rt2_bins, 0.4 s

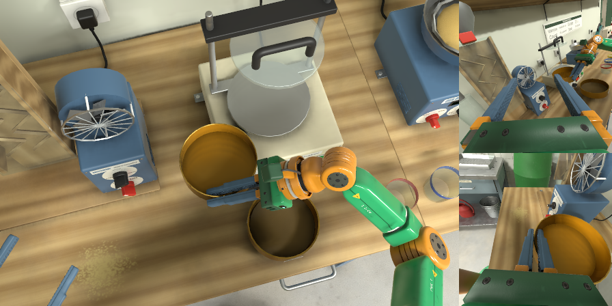R 394 -2 167, 15 85 -51, 98 -18 -1, 7. L 331 252 328, 77 -64 -7, -64 -74 -23, 80. Camera 188 20 989, 32 -8 -94, -26 -97 -1

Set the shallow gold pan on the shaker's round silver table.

0 191 79 122 129 128 81 255 128 128 128 128 128 128 0
